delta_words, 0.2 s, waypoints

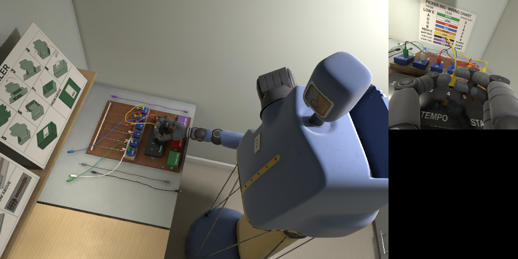R -43 1475 967, -97 14 20, 17 -20 96, 5, tips 0 -15 159, 15 12 160, -15 13 161. Base. Camera 1557, 10 83 55, 99 -12 0

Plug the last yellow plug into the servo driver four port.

R left 5 down 3 tipaway 1 cw 1 close 5t500505497i500496497m500495498 B500500500
